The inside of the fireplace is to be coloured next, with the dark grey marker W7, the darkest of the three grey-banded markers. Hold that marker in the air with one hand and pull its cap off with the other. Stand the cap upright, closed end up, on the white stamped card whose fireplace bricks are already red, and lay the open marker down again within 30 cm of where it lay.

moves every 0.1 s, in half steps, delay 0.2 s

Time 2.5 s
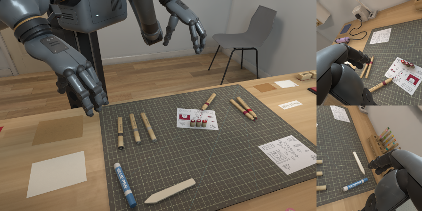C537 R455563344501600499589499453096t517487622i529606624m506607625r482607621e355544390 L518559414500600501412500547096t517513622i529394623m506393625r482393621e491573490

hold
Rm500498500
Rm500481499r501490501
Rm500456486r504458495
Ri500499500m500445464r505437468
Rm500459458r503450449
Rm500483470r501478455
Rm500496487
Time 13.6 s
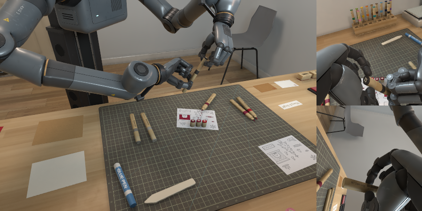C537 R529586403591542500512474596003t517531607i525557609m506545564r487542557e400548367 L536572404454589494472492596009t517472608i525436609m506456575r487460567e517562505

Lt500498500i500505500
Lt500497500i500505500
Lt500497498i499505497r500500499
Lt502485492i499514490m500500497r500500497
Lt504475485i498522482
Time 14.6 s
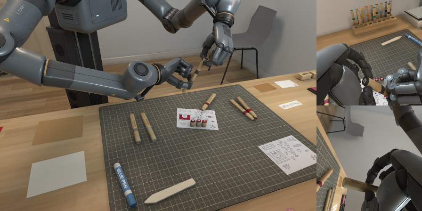C537 R529586403591542500513474596002t517532607i525557609m506545564r486543557e400548367 L536572404454589494472493596002t515468607i525443609m506456570r487460562e517562505

hold
Rt502509497i499489493 Lm500500497r500499497
Rt504516493i499483488m500500501r500499501
Rt505522488i499478482
Lt509472481m500499498r500499499
Rt505523488i498476481m500500499r500500499
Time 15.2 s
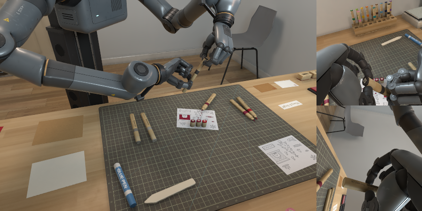C537 R529586403591542500513474596001t517533606i525557609m506545564r486543557e399548367 L536572404454588493472493596001t514468608i525443609m506456565r487459557e517562505

Rt505522489
hold
hold
L502498501
L503494502
L504492500
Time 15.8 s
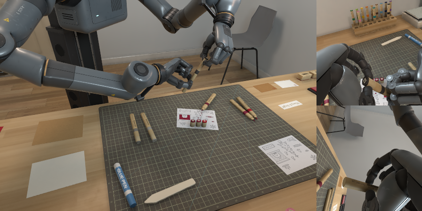C537 R529586403591542500512474596001t516534606i525557610m506545564r486542556e399548367 L536571404454588493472493596002t514467608i525443609m506455564r487458557e517562505

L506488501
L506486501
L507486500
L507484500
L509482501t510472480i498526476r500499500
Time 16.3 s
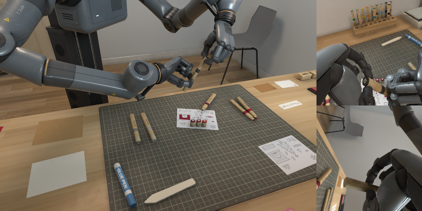C537 R529585403591542500512473596000t515534606i525557610m506545564r486542556e400548367 L537570404454588494473492596002t514467608i525443610m506455564r487458557e517562505

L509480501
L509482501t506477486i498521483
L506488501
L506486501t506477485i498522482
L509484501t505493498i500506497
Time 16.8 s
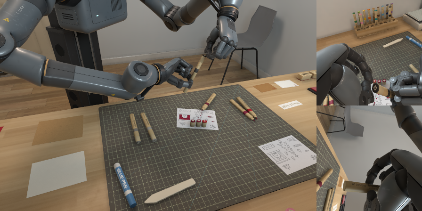C537 R529586403591542500513474596000t514534606i525556610m506545564r486542556e399548367 L539566404454589494472493596000t514456603i524455605m506455564r486457557e519559504

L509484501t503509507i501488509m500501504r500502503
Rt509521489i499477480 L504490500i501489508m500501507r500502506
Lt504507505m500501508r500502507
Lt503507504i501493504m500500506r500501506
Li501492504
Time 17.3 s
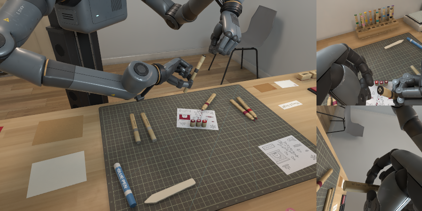C537 R529586403591542500513474596000t514534606i525556610m506545564r486542556e400548367 L540563405454589494472492596000t514453604i524456605m506456569r487459561e520557503

Lt502507504m500500502r500500502
Lt502508503
Li501492504r500500501
Lt501509503i501491504m500500501
hold
Li501490504
Lt500509503
Lt500510503
Lt500506502i500494502
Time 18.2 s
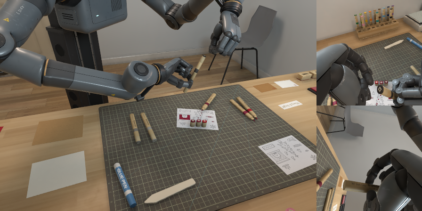C537 R529586403591542500512474596000t514534606i525556610m506545564r486542556e400548367 L540563405454589494472492596000t513453603i524454606m506457574r487460566e520557503

Rt509517493i499479483 L499500502498500499500t501503500i500498500
Rt509514495i499482486r500501500 L498498503497502498500t501508501i500492500
Rt508512496i499484487 L499496506493504496500t502514501i501486500
Rt506511496i499485488 L497494508490506494500t501514502i501486500
Rt504510496i499487490 L495492508491506492500t502508500i501492500
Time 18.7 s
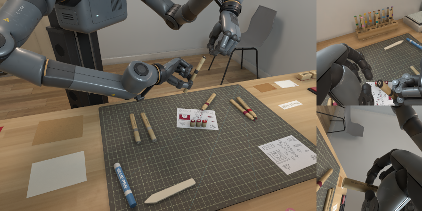C537 R529586403591542500512474596002t518532608i525556610m506545564r486543556e400548367 L540563405456589492474496596005t514469607i525438609m506457574r487460566e520558504

Ri499488491 L495492508491508492500t501503500
Rt502510496i499489492 L496494507492506495500
Ri499489493 L497496505493504496500t501500500i500501500
Rt501510496i499490493
L499500502
